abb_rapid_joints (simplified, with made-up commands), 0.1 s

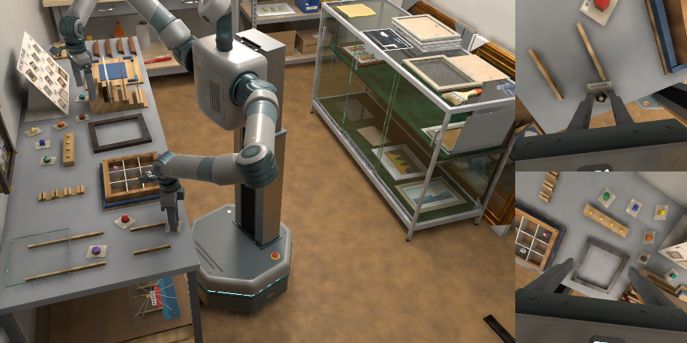R joints -23 134 23 119 124 -67 39, 482 -361 254, 0 0 -100, 0 -100 0, 128. L joints 101 54 -119 126 83 -70 34, 477 283 18, 0 0 -100, -60 -80 0, 38. Torso joints 724. Base. Camera 976 1361 1190, -49 -61 -63, -79 61 2
T_ROB_R: MoveAbsJ [-22.5,133.7,22.7,118.7,124.0,-66.9,39.1], v10, fine, tool0;
T_ROB_R: g_MoveTo 128.0;
T_ROB_L: MoveAbsJ [101.0,54.4,-118.7,126.1,83.2,-70.4,34.4], v10, fine, tool0;
T_ROB_L: g_MoveTo 37.7;
Set_torso [723.6];
Set_base [0.0,0.0,0.0];

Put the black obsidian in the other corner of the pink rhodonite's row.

T_ROB_L: MoveAbsJ [100.8,54.4,-118.7,126.1,83.2,-70.4,34.5], v20, fine, tool0;
T_ROB_L: g_MoveTo 0.0;
